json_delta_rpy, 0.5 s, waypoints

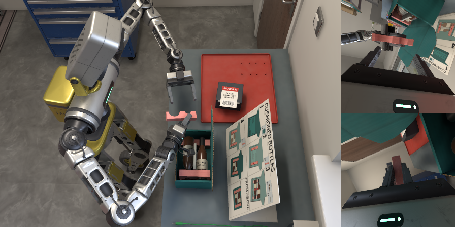R 403 63 174, 25 95 -18, -17 -14 -98, 20. L 366 134 207, 37 -91 -21, 91 40 -13, 90. Base. Camera 587 -654 1438, -18 49 -85, 97 23 -7

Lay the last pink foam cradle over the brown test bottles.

{"right": {"position": {"x": 12.8, "y": -7.6, "z": -12.9}, "rotation": {"roll": -17.6, "pitch": -11.1, "yaw": -3.3}, "grip": 0.16}, "left": {"position": {"x": 17.6, "y": -13.9, "z": 22.6}, "rotation": {"roll": 13.2, "pitch": -17.2, "yaw": -6.4}}, "base": {"forward": 0.0, "left": 0.0, "turn_left": 0.1}}
